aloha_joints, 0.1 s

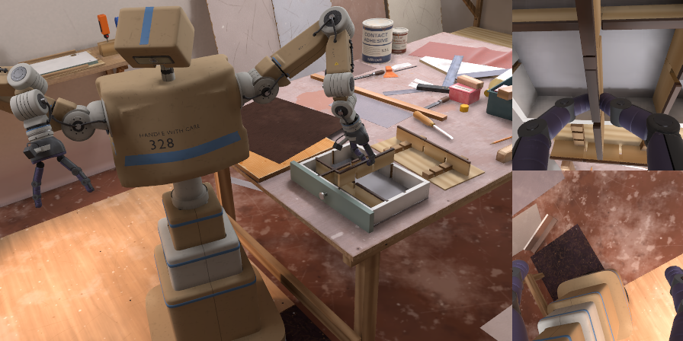R joints 16 123 30 143 -65 32 -84, 305 -353 303, 42 10 -90, -31 -92 -25, 126, tips 0 -74 146, 0 74 147. L joints -1 125 -22 134 -61 -6 147, 210 554 121, -1 35 -94, -97 -24 -8, 1, tips 0 7 144, 0 -10 145. Torso joints 422. Base. Camera 1491 -167 981, -83 22 -52, 31 95 -8
[-0.025, 2.179, -0.379, 2.339, -1.071, -0.109, 2.559, 0.01, 0.000, 0.007, 0.144, 0.000, -0.010, 0.145, 0.280, 2.143, 0.522, 2.497, -1.129, 0.554, -1.460, 1.00, 0.000, -0.074, 0.146, 0.000, 0.074, 0.147, 0.422, 0.000, 0.000, 0.000]

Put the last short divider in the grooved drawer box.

[-0.018, 2.172, -0.391, 2.348, -1.065, -0.132, 2.560, 0.00, 0.000, -0.020, 0.126, 0.000, 0.033, 0.113, 0.279, 2.143, 0.523, 2.497, -1.129, 0.553, -1.460, 1.00, 0.000, -0.074, 0.146, 0.000, 0.074, 0.147, 0.422, 0.000, 0.000, 0.000]
